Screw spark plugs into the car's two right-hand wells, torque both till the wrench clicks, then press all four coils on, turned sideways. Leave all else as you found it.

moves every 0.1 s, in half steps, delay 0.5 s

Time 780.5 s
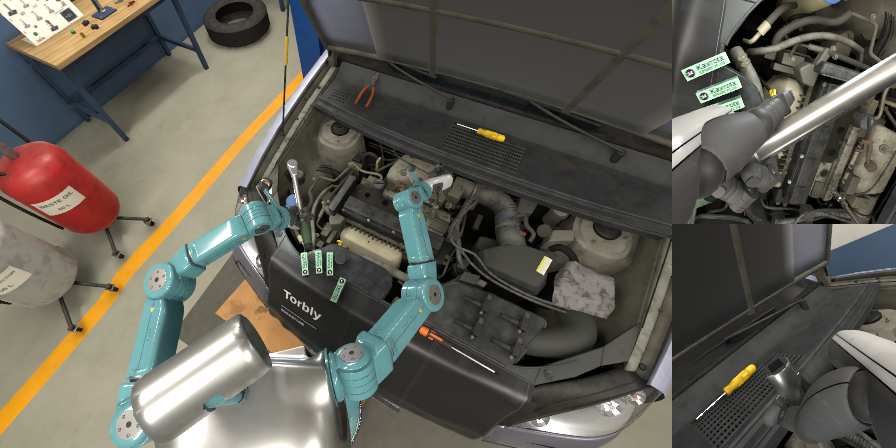C562 R580719423513539591599500486000t510552620i519543621m506546561e553725314 L480703376585517549519402502000t564404579i522464564m505463554e388688314

R496498498
R492498499
R485500498
R479500497
R476500497
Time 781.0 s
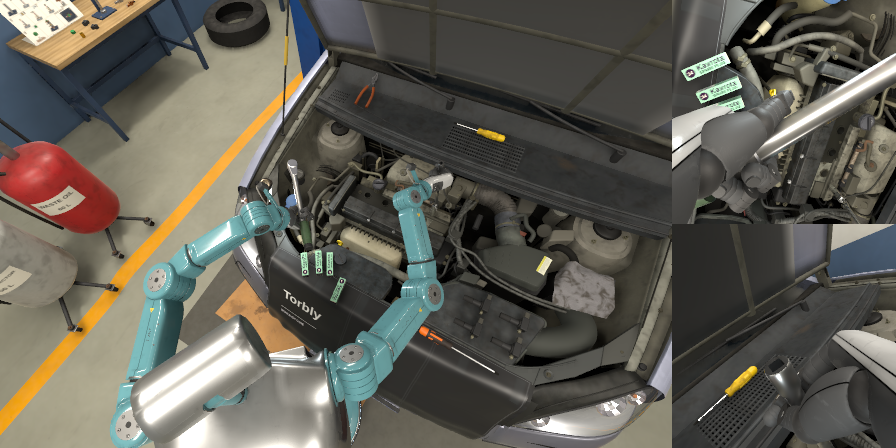C562 R579718423513539591599500486000t510552620i519543621m506546561e553725315 L480702376585517549519402502000t564404579i522464564m505463554e388688314

R475498498
R476500500
R479504500
R485510498
R489516496
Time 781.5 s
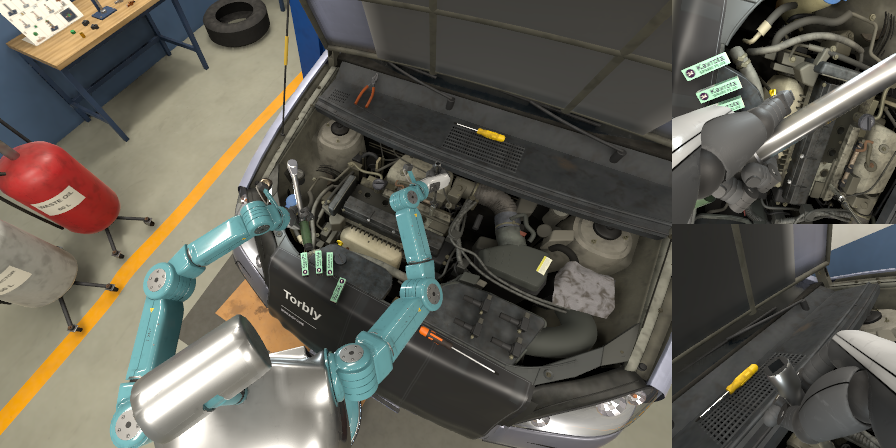C562 R576719423513539591599500486000t510552620i519543621m506546561e552726315 L480703376585517549519402502000t564404579i522464564m505463554e388688314

R493518498
R494518500
R496514498t521532477
R497510497
R499504498
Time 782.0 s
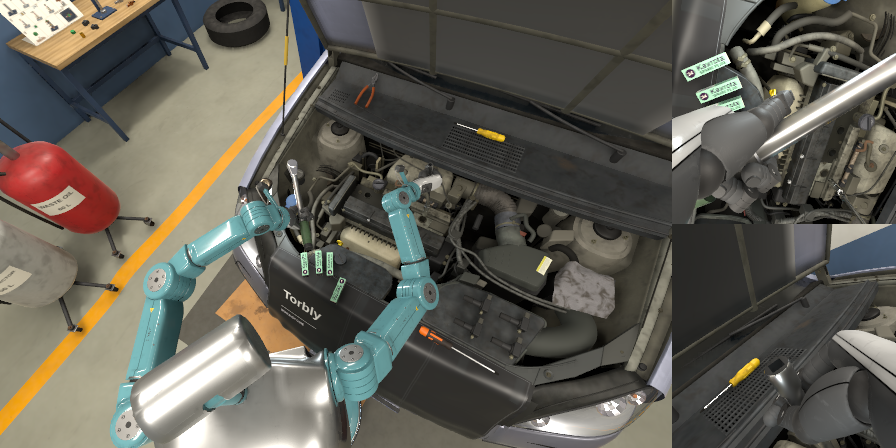C562 R571720423513539591599500486000t510552620i519543621m506546561e550728316 L480703376585517549519402502000t564404579i522464564m505463554e388688314

hold
hold
hold
hold
hold
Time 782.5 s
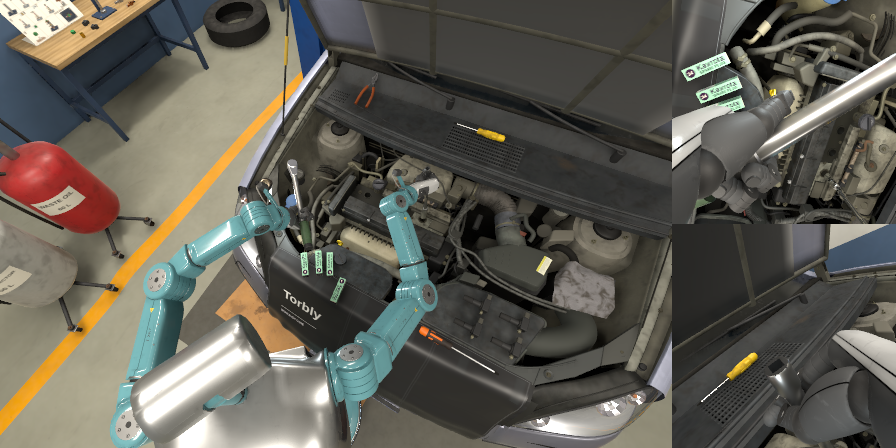C562 R570725423513539591599500486000t510553620i519543621m506546561e550730315 L480703376585517549519402502000t564404579i522464564m505463554e388688314

hold
R500498497
R500500494e507496496
R499502493e508498493
R499506496e505500496
